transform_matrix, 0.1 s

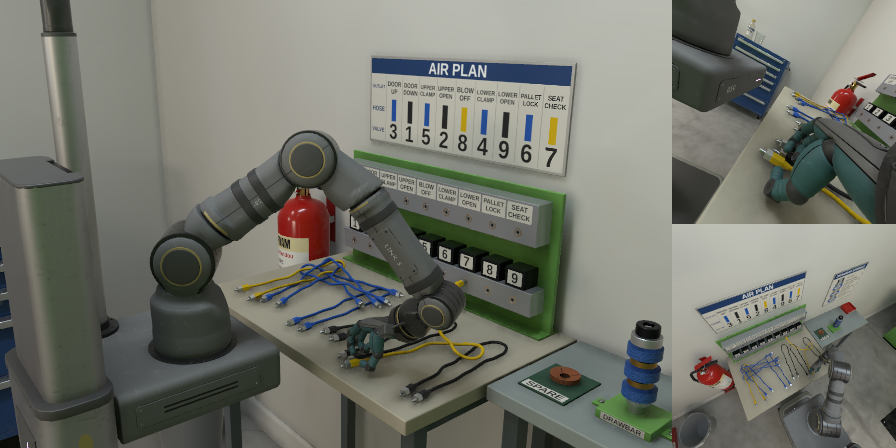R 306 -144 863, -31 24 -92, 16 97 20, 13, tips 14 22 90, 14 58 91, 5 37 62. Base. Camera -360 -957 1426, 58 76 -28, 80 -61 0
matrix: -0.938 0.163 -0.306 0.306 0.089 0.966 0.242 -0.144 0.335 0.200 -0.921 0.863; gripper: 0.013; thumb: 0.014 0.022 0.090; index: 0.014 0.058 0.091; middle: 0.005 0.037 0.062
base: 0.000 0.000 0.000

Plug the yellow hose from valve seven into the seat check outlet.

matrix: -0.939 0.167 -0.302 0.304 0.091 0.964 0.251 -0.144 0.333 0.208 -0.920 0.852; gripper: 0.014; middle: 0.005 0.037 0.063
